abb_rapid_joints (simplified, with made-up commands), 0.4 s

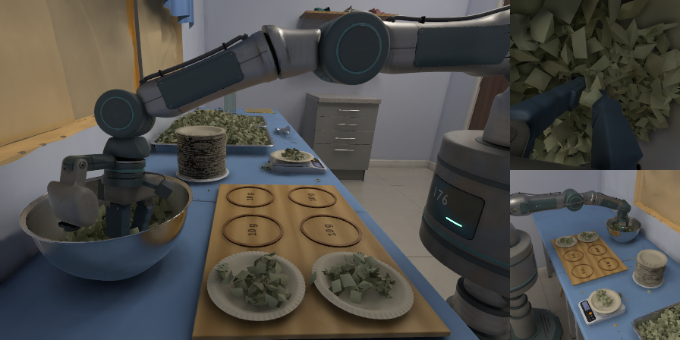R joints -4 86 27 12 62 23, 820 95 22, 8 19 -98, 41 89 21, 10. Torso joints 221. Base. Camera 617 531 342, -6 -94 -33, -100 5 3
MoveAbsJ [-3.5,85.7,27.2,12.1,62.2,23.1], v10, fine, tool0;
g_MoveTo 10.0;
Set_torso [220.6];
Set_base [0.0,0.0,0.0];

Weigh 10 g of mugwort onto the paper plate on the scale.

MoveAbsJ [-3.3,84.7,29.2,12.5,61.1,22.5], v20, fine, tool0;
g_MoveTo 9.9;
Set_base [0.1,-0.2,0.0];
